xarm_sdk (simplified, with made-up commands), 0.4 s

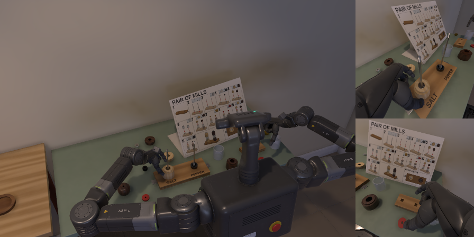R 382 -326 126, -1 43 -90, 100 3 0, 56, tips 14 -2 124, 15 95 125, 6 43 74, -10 40 66, -21 39 59. L 425 174 82, -22 -43 -88, -89 46 0, 44, tips 14 -7 124, 15 -88 125, 7 -44 66, -10 -42 57, -22 -40 52. Base. Camera -531 452 1164, 73 -27 -63, -36 -93 -2
right.set_servo_cartesian([382.0, -325.9, 125.6, -179.8, -25.3, 91.4])
right.set_gripper_position(498)
right.move_thumb(14.4, -2.2, 124.5)
right.move_index(14.6, 94.9, 125.5)
right.move_middle(6.4, 43.2, 73.8)
right.move_ring(-9.7, 40.2, 66.3)
right.move_little(-21.5, 39.4, 59.3)
left.set_servo_cartesian([425.1, 174.4, 81.7, -179.8, -28.6, -117.6])
left.set_gripper_position(390)
left.move_thumb(14.0, -7.2, 124.2)
left.move_index(14.7, -88.1, 125.4)
left.move_middle(6.5, -44.2, 65.6)
left.move_ring(-9.8, -42.4, 57.2)
left.move_little(-21.7, -40.2, 52.4)
base.move(0.0, 0.0, 0.0)

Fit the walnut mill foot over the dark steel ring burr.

right.set_servo_cartesian([376.9, -219.8, 88.6, -180.0, -27.6, 106.0])
right.move_thumb(14.4, -2.1, 124.5)
right.move_index(14.7, 95.1, 125.4)
right.move_middle(6.4, 43.5, 73.6)
right.move_ring(-9.7, 40.4, 66.4)
right.move_little(-21.5, 38.7, 59.4)
left.set_servo_cartesian([415.0, 252.5, 126.7, -180.2, -27.2, -107.1])
left.set_gripper_position(417)
left.move_thumb(14.5, -4.4, 124.2)
left.move_index(14.7, -89.6, 125.3)
left.move_middle(6.5, -44.1, 73.0)
left.move_ring(-9.8, -40.2, 64.8)
left.move_little(-21.2, -38.9, 59.0)
base.move(-0.1, -0.1, 0.0)
